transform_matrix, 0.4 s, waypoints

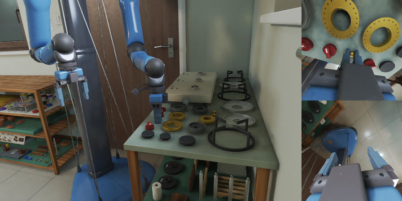R 215 -220 129, 0 0 -100, 0 -100 0, 94. L 442 30 12, 0 0 -100, 64 -77 0, 15. Base. Camera 1044 -543 384, -70 63 -32, 68 73 -7
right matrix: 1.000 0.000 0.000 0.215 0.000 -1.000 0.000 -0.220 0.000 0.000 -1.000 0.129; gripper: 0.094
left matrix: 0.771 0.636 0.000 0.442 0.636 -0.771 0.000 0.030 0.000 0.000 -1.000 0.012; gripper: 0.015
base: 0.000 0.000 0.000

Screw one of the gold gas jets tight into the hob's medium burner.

left matrix: 0.662 0.750 0.002 0.429 0.750 -0.662 -0.003 0.102 -0.001 0.004 -1.000 0.112; gripper: 0.000
